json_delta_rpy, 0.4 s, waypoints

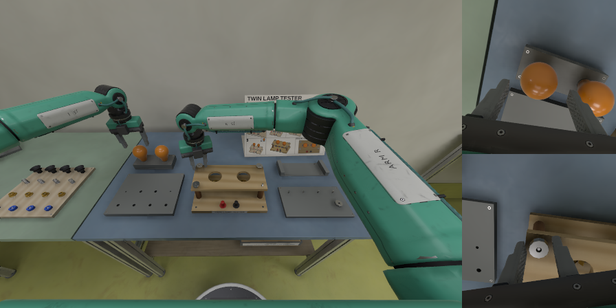R 566 128 103, -1 0 -100, 32 -95 -1, 35. L 668 420 129, 0 0 -100, 17 -99 0, 79. Base. Head 0 42. Camera 140 3 552, 74 0 -67, 0 -100 0

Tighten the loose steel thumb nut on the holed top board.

{"right": {"position": {"x": -0.6, "y": 0.2, "z": 0.1}, "rotation": {"roll": 0.1, "pitch": 0.1, "yaw": 37.1}, "grip": 0.15}, "left": {"position": {"x": -0.1, "y": -0.2, "z": 0.1}, "rotation": {"roll": 0.1, "pitch": 0.0, "yaw": 0.0}}, "head": {"pan": -0.2, "tilt": 0.0}}
